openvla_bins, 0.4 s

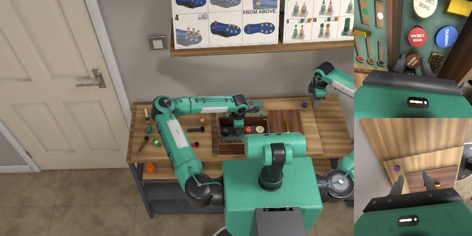R 686 -87 1838, 9 59 80, -3 80 -60, 53. L 308 58 1884, 9 60 80, -3 80 -60, 41. Base. Camera 1637, -9 -59 -80

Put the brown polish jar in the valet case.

128 128 128 128 128 128 123 129 130 130 128 128 128 70 128 128 128
